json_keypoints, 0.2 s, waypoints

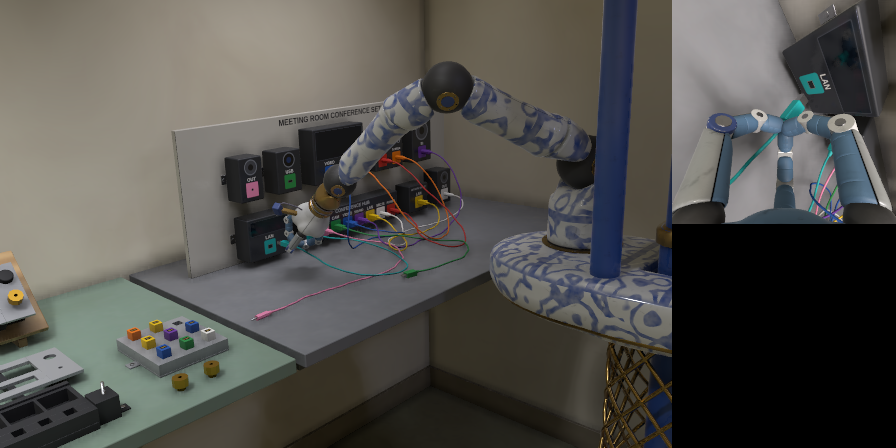R 646 307 65, 70 3 -71, 37 -86 34, 1, tips 0 -9 133, 5 3 129, -8 6 133. Base. Camera -556 1262 526, 71 -65 -26, -69 -73 -5
{"arm": {"points": [561.8, 303.9, 150.0, 642.3, 315.9, 61.2, 650.0, 298.1, 68.2], "thumb": [0.0, -9.5, 132.5], "index": [4.8, 2.7, 129.3], "middle": [-7.6, 6.2, 133.1]}, "base": [0.0, 0.0, 0.000]}

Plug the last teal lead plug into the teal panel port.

{"arm": {"points": [582.3, 310.6, 132.0, 664.5, 315.9, 44.3, 670.6, 298.1, 51.2], "thumb": [0.0, 3.3, 122.9], "index": [-7.7, -4.4, 118.7], "middle": [9.1, -5.4, 117.3]}}
